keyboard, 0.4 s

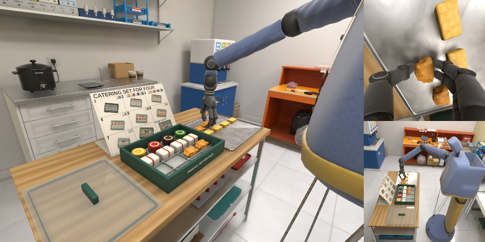R 177 439 1091, 1 100 -2, 41 -2 -91, 42, tips 0 -34 176, 15 29 178, -15 33 178. Base. Camera 471, 1 37 93, 100 -3 0

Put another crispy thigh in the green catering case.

> r8 w1 x15 index 0 -1 0
